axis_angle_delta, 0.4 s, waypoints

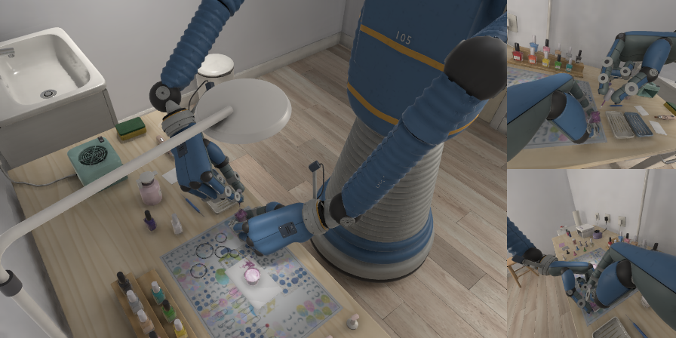R 777 31 134, -48 43 -77, 67 74 0, 0, tips 27 57 198, 30 91 200, 11 71 102, -18 68 90. L 773 48 26, 5 -77 -64, -100 -7 0, 11, tips 26 -48 197, 29 -97 200, 11 -72 101, -19 -69 90. Camera 1138 621 932, -40 -57 -72, -81 59 -1

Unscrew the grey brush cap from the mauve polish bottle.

right position: 0.0 0.0 0.0; gripper: 0.0; thumb: 0.1 1.1 -0.3; index: 0.2 -1.2 -0.4; middle: 0.0 0.0 0.0; ring: 0.0 0.0 0.0
left position: 0.0 0.0 0.0; gripper: 0.0; thumb: 0.1 -1.3 -0.3; index: 0.2 1.2 -0.3; middle: 0.0 0.0 0.1; ring: 0.0 0.0 0.0
